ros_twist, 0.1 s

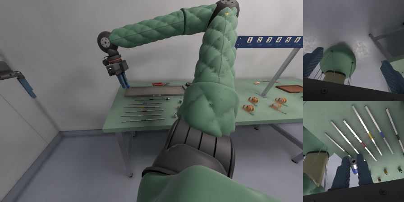R 475 -459 989, -26 -5 -96, 18 -98 0, 15. L 636 -90 1041, 0 0 -100, 0 -100 0, 110. Camera 102 -83 1230, 40 -72 -56, -88 -48 0

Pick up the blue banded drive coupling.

right_twist: {linear: {x: 0.146, y: 0.110, z: -0.099}, angular: {x: -0.02, y: -0.01, z: 0.42}}
right_gripper: {position: 0.000}
left_twist: {linear: {x: -0.003, y: 0.004, z: 0.002}, angular: {x: 0.00, y: 0.00, z: 0.00}}
left_gripper: {position: 0.110}
